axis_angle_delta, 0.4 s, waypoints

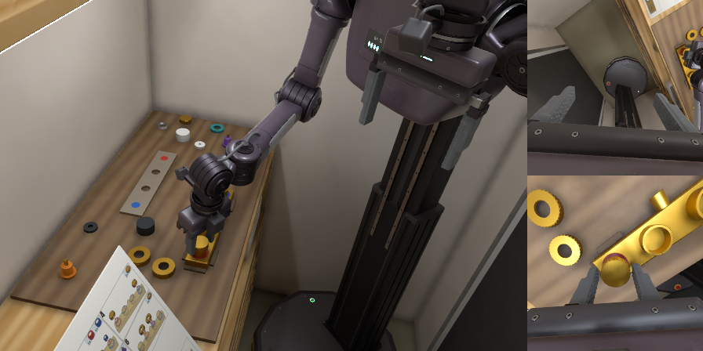R 455 -106 71, 2 -11 -99, -97 -26 1, 47. L 353 230 532, 0 0 -100, 19 -98 0, 110. Base. Camera 786 507 809, -49 -62 -61, -83 54 11

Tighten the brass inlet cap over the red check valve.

right position: 0.0 -0.3 -0.2; rotation: 0.97 0.24 0.00 6.1
left position: 0.1 0.0 0.0
base: 0.0 0.0 0.0
